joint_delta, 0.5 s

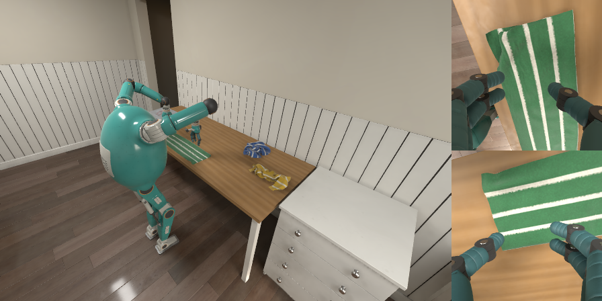R joints 112 45 -105 109 103 -62 -1, 395 -74 934, 0 -2 -100, 16 99 -2, 55, tips 0 -36 146, 12 36 147, -12 36 146. L joints 101 85 -106 120 -83 65 37, 375 311 932, 0 0 -100, 97 -24 0, 52, tips 0 34 145, 12 -34 146, -12 -34 146. Torso joints 487. Base. Camera -386 -1138 1666, 62 59 -52, 71 -71 5

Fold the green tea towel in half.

R501503501501501499502500t500500500i500500500m500500500 L499499500499500500501504t500502500i500498500m500499500 B500500500
